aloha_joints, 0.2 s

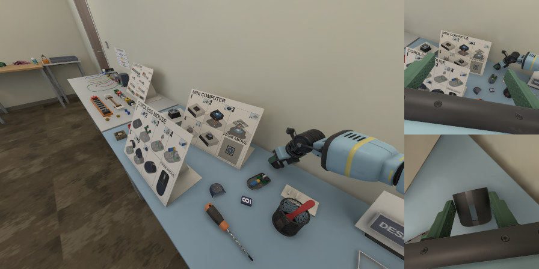R joints 109 34 -105 62 -91 47 14, 705 -278 46, 41 13 -90, 30 -95 0, 54. L joints 54 115 39 134 -65 55 41, 317 228 582, 87 -38 -32, -42 -90 -6, 110. Torso joints 427. Base. Camera 189 12 550, 79 10 -60, 13 -99 0
[0.945, 2.005, 0.673, 2.343, -1.134, 0.965, 0.715, 1.00, 1.908, 0.598, -1.834, 1.088, -1.597, 0.825, 0.238, 0.49, 0.427, 0.000, 0.000, 0.000]

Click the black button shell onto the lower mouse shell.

[0.945, 2.004, 0.673, 2.343, -1.134, 0.966, 0.715, 1.00, 1.901, 0.630, -1.761, 1.100, -1.478, 0.872, -0.113, 0.47, 0.427, 0.000, 0.000, 0.000]
